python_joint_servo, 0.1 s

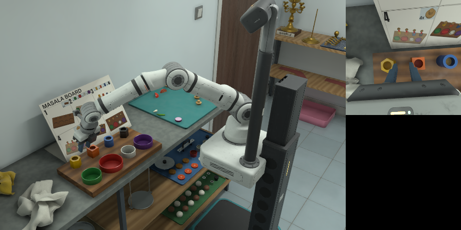R joints -56 52 61 -20 56 65, 527 577 106, 35 1 -94, 1 -100 0, 32. Torso joints 494. Base. Camera -558 1334 1043, 52 -68 -52, -79 -61 1
arm.servo_j([-0.977, 0.912, 1.071, -0.356, 0.975, 1.139])
arm.gripper.move(0.032)
torso.move(0.494)
base.move(0.000, 0.000, 0.000)

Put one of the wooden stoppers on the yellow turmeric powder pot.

arm.servo_j([-0.926, 0.753, 1.359, -0.369, 0.844, 1.135])
arm.gripper.move(0.030)
